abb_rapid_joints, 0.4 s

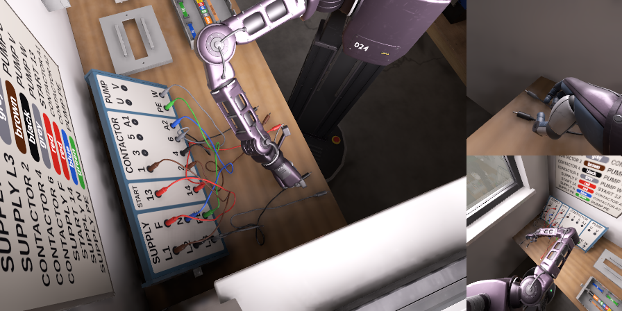R joints 82 47 -122 99 -32 17 136, 428 -64 64, -32 39 -86, 66 74 9, 11, tips 15 23 90, 15 56 91, 5 37 63, -8 33 55, -18 33 50. Torso joints 746. Base. Camera 750 -200 958, -33 -7 -94, -32 95 4
MoveAbsJ [82.3,46.9,-122.1,99.1,-32.0,17.2,135.8], vmax, fine, tool0;
g_MoveTo 10.6;
Set_thumb [14.8,23.0,90.2];
Set_index [14.6,55.8,91.4];
Set_middle [5.0,36.8,62.7];
Set_ring [-8.1,33.5,55.5];
Set_little [-17.8,33.1,50.0];
Set_torso [746.4];
Set_base [0.0,0.0,0.0];

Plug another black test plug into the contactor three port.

MoveAbsJ [74.7,42.8,-120.3,96.7,-32.2,13.0,132.4], vmax, fine, tool0;
g_MoveTo 10.7;
Set_thumb [14.8,22.5,90.7];
Set_index [14.5,55.7,92.1];
Set_middle [4.9,36.8,62.6];
Set_ring [-8.1,33.4,55.5];
Set_little [-17.4,33.3,49.8];
Set_base [0.1,-0.1,0.0];
